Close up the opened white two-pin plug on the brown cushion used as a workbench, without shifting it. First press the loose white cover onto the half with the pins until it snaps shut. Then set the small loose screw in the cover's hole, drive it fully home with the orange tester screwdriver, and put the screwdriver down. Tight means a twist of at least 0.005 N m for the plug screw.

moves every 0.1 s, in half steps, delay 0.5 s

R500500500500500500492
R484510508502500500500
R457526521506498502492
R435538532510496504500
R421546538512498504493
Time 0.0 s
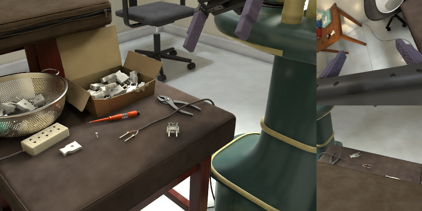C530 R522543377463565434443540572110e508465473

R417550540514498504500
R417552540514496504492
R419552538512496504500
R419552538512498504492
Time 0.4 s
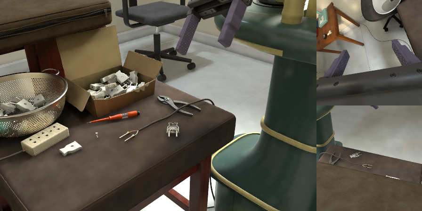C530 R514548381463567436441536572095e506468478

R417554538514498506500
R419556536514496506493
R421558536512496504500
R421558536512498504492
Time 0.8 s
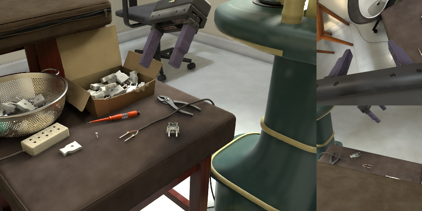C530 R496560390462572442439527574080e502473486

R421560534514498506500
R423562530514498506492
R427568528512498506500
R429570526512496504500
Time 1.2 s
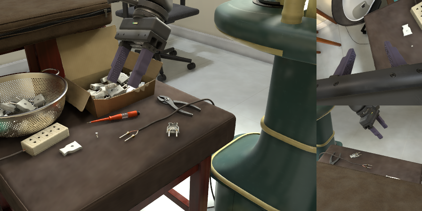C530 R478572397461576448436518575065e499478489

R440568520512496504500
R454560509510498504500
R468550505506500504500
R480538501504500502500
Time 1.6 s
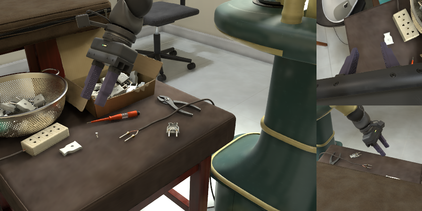C530 R461587404459580455434508575049e495486487

R492524498
hold
R500502500
hold
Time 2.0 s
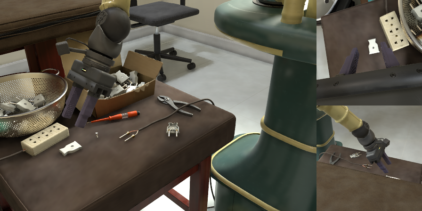C530 R450600407458582460432501573049e492495482

R500498500500500502495
R498510498
R498530494
R496538490e494530484
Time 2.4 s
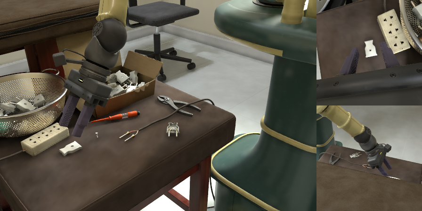C530 R449603407458582461432500573049e491498481

R496534492e496526486
R500528496500498500500e496524496
R500522498e496522498
R500518500e496518502
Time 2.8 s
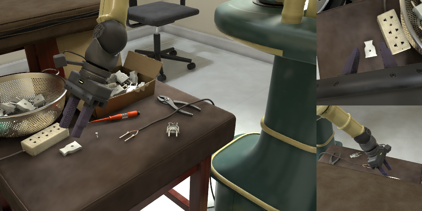C530 R449607406458582461432500573044e490502481

R500516500e496518502
R500510500e498512502
R500508500e498510500
Re500504498
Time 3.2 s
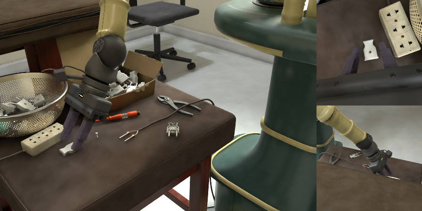C530 R448613405458582461431500573044e489507479

hold
hold
R500504500
R500496498502502498460
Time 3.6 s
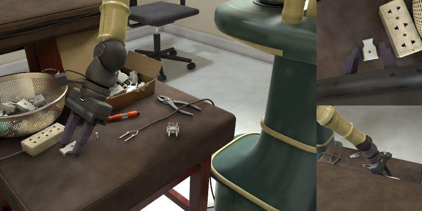C530 R448615405458582460431500573044e488509479

R500494498502502500460
R500494498500502500467
hold
R500498500500500500500
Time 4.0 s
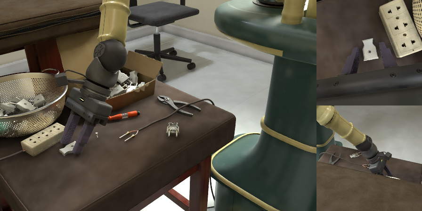C530 R448615405458582460431500573044e489509479

R500498500
hold
hold
R502496500500502500500
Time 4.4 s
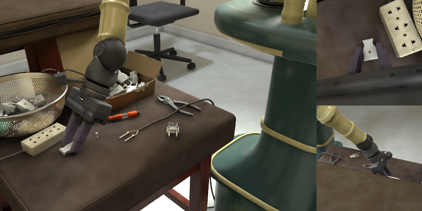C530 R448614405458582461432500574030e489508478

R510482502500510500500
R520468503500522500500
R530468505500534500500
R536476505500544500500
R538484505500546500500
R538488505500548500500
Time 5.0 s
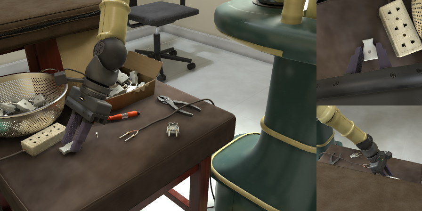C530 R449612405457582462435500576030e489506478

R538490505500548500500
R540490505502546500500
R542492505502546500500
R542494505500548500500
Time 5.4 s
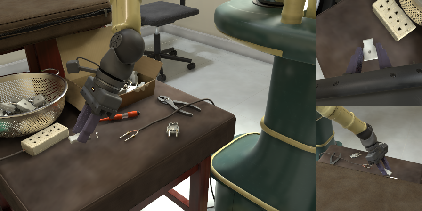C530 R456607406448582477460500592030e490503476

R542496505500548500500
R540496507500548500500
R540496505500548500500
R542498505500548500500
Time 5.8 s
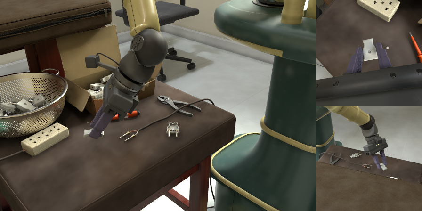C530 R465604407443582497495500600030e491504467

R542498505500546500500
R542498507500546498500
R540500507500548498500
R542500505500548500500
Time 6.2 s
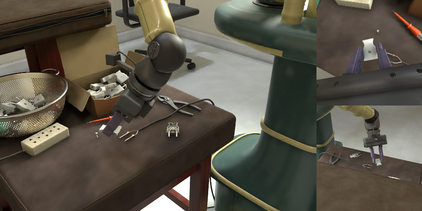C530 R474603409445582517531500595030e493506458

R542500505502546500500
R540502505500544500500
R530502505500536500500
R526502503502526498500e515480474
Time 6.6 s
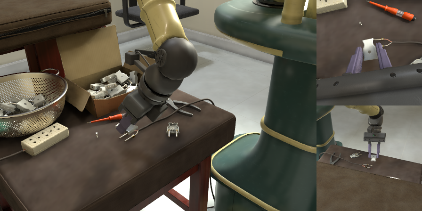C530 R483603410455582535562500578030e495510452

R522502503500522498500e542428441
R518498502500522500500e560412426
R524498501498528500500e570424424
R534502503498538500500e572444426
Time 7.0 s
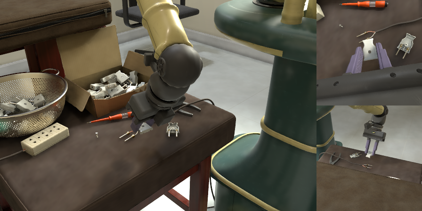C530 R491603411469582548584500554030e496513448

R538502503500546500500e566462436
R540504505500548500500e555478449
R540508505500542500500e543490459
R538514505500532498500e533500467
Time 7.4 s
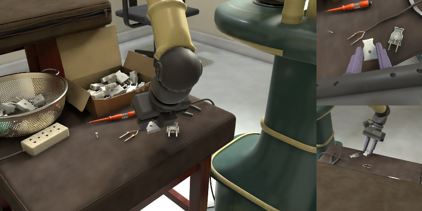C530 R496604412479582553593500538030e508497433

R526512503500520498500e521502479
hold
R502500500
hold
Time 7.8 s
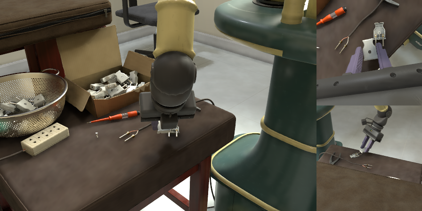C530 R505605413497582557600501505030e520492421

hold
R500502518
R503504542e500484508
R503508552e502484506
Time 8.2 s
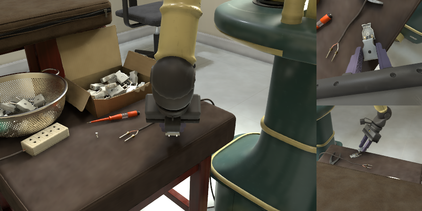C530 R508607414502582557600500496030e523492418

R505512544e500490504
R503514532e498500502
R501516520e500506498
R500514510
R502510504
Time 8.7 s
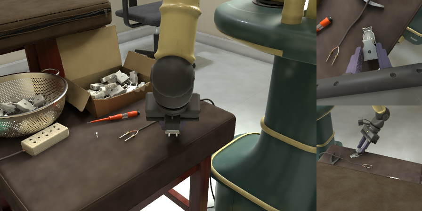C530 R508608419502582557600500496030e523490419

R502508500
R500510498
R500510500
R500512500
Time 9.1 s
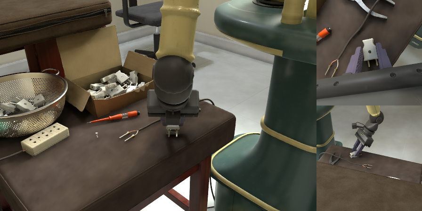C530 R509611426502582557600500496030e523491419

R500516500
R500518500498500500500
R500520500
hold
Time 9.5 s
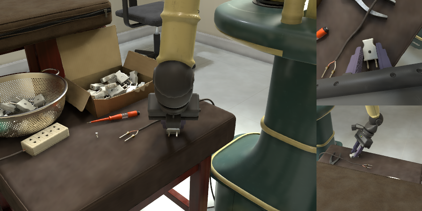C530 R509613426503582558600500496030e522492419

R500514500
R500508500
R500504500
hold
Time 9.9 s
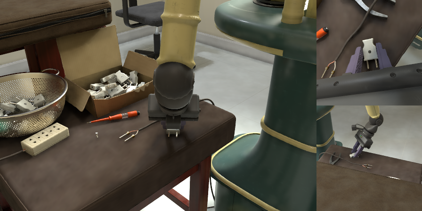C530 R509613426503581558600500496031e522493419

hold
R500500500
R500498500
R500494500
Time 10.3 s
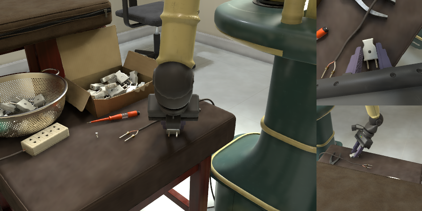C530 R509613426503582558600500496031e522493419

R500490500
R500492500
hold
hold
R500504500
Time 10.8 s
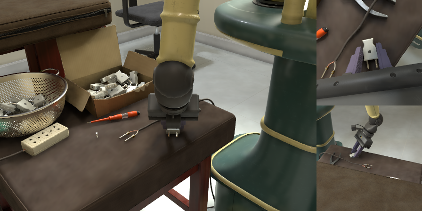C530 R509612426502582557600500496031e522492419

R500508500
R500506500
R500504500500500500512
hold
hold
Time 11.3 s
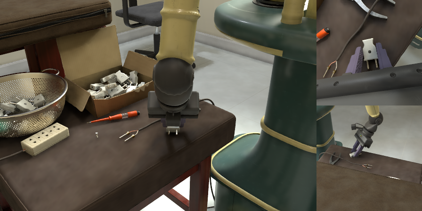C530 R509612426503582557600500496031e522491419

hold
hold
hold
R490478498502490500500
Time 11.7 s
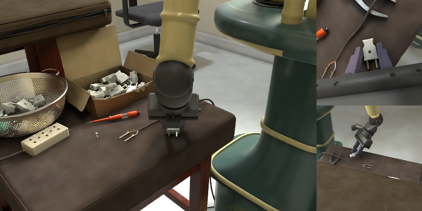C530 R509613426503582557600500496042e522492419

R478458497502478500500
R468460495502466502500
R460472495504456502482
R458478493506450502500
R454482493506450502500
R452486491506450502500e526490485
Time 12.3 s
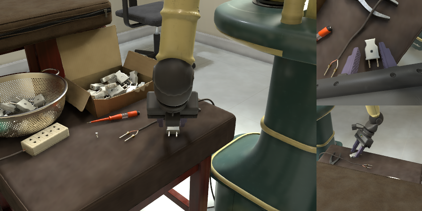C530 R507608425498582558600500504043e524489420

R452490491506450504500e526492483
R454492491504450504500e522492487
R452494491504450504500e518494490
R452496493504450506500e504496500
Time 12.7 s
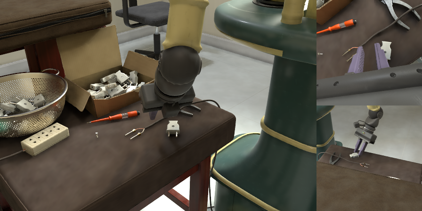C530 R497603424477580556592500538025e528485418

R452498491502450506500e486496512
R450500493502450504500e473498523
R452502491502450504500e463500531
R454504489502450506500e451504541
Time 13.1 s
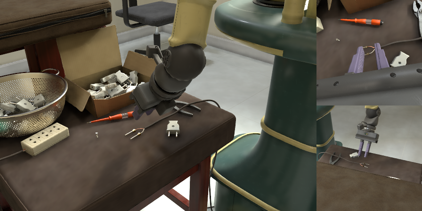C530 R487602422456577546571499570025e532483415

R454506489502450506500e441508552
R454510491500450506500e434514564
R458514491498452506500e430520572
R466520493500462504500e438526564
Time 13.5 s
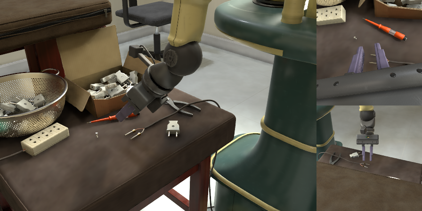C530 R476602421439575527540499591025e527483420

R474522495500474504500e451528549
R486514496498486502500e471520531
R494504500
hold
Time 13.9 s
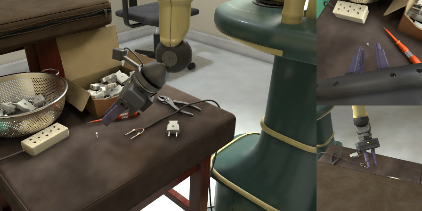C530 R466604418430572503505500600025e513485433

hold
R496508500500500500493
R490518502e484522510
R490524502e478528517
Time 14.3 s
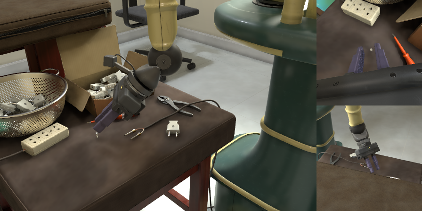C530 R463607418430571494492500600025e507489440

R492522502e480528517
R494518500e484524514
R496514500e486520514
R498512500e486518514
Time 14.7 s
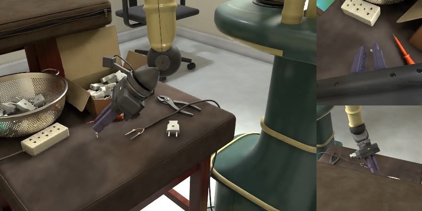C530 R462609418430571494492500600018e505492441

R500512500e488518512
Re492512508
hold
hold
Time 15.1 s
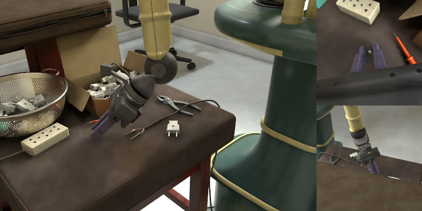C530 R460614418430571494492500600018e501497444

hold
R500498500e496500508
R500490500e494494516
R500486500500500500500e494494518
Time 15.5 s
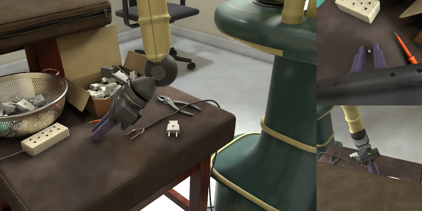C530 R460614418429570495492500600018e500498446

R500490500e494498514
Re496500508
hold
hold
R500498500500500500483
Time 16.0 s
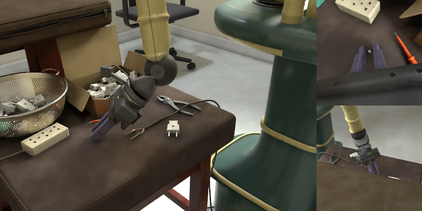C530 R460613418430571494492500600018e499497448

hold
hold
hold
R506492502e498496508
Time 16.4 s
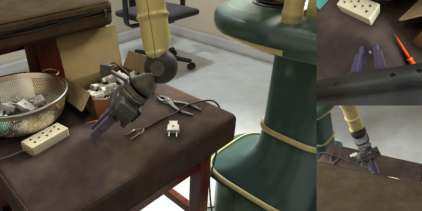C530 R460612418430571495492500600018e499497449

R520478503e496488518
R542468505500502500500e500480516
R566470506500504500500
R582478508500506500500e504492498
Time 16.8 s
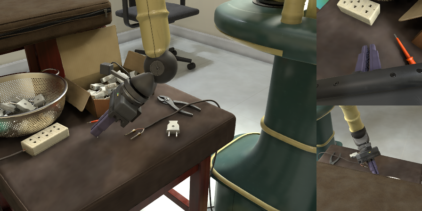C530 R460612418430571495492500600005e499497449

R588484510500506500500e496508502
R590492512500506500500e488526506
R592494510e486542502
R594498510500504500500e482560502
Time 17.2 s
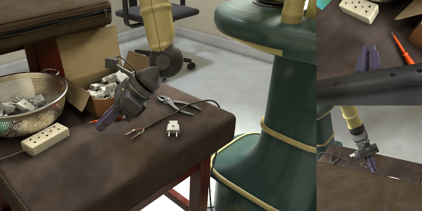C530 R467607419430571495493500600006e499493452

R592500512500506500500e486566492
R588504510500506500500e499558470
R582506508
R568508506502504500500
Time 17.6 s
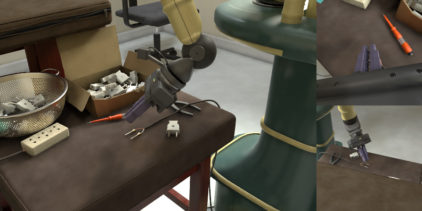C530 R486604421429571498497500600006e497498452

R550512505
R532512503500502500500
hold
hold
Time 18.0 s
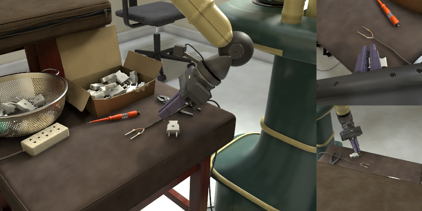C530 R506604423429571500500500600005e497510447

hold
R482502500
R466502499
R466504499
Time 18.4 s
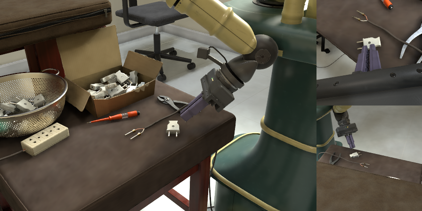C530 R516606424429571501502500600005e499515441

R474508499
R480510501
R488510500
R496508500
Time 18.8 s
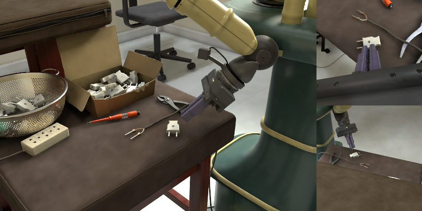C530 R513606424429571502502500600005e497514444

R498506500
R500506500
R500506500
R500506500
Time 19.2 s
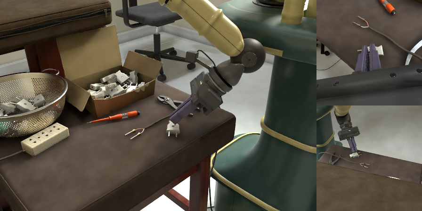C530 R508608424429571501502500600005e496514447

R502506500
hold
hold
R500500500
